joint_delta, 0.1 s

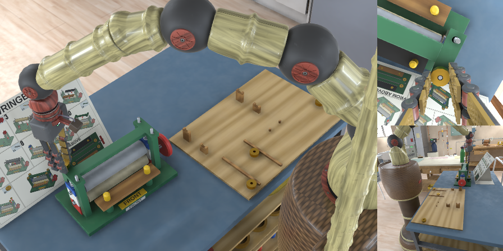R joints -33 46 22 56 0 55 9, 672 408 1053, 0 0 -100, -40 92 0, 27. Torso joints 407. Base. Camera -245 782 2110, 52 -47 -71, -70 -71 -4

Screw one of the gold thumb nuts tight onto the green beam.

R500500499501503506798491 B500500500
